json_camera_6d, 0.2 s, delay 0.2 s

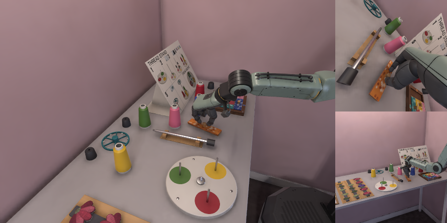R 160 44 841, 17 68 71, -85 -26 45, 10, tips 20 36 148, 20 78 150, 8 52 89, -13 49 80. Base. Camera 1363, -3 -84 -55
{"arm": {"position": [0.160, 0.044, 0.841], "rotation": [-0.495, 0.682, -0.538, -0.853, -0.264, 0.450], "gripper": 0.010, "thumb": [0.020, 0.036, 0.148], "index": [0.020, 0.078, 0.150], "middle": [0.008, 0.052, 0.089], "ring": [-0.013, 0.049, 0.080]}, "base": [0.000, 0.000, 0.000]}

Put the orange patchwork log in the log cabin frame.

{"arm": {"position": [0.161, 0.048, 0.844], "rotation": [-0.495, 0.681, -0.539, -0.853, -0.265, 0.449], "gripper": 0.004, "thumb": [0.019, 0.040, 0.148], "index": [0.021, 0.072, 0.150], "middle": [0.007, 0.052, 0.089], "ring": [-0.013, 0.049, 0.080]}, "base": [0.000, 0.000, 0.000]}
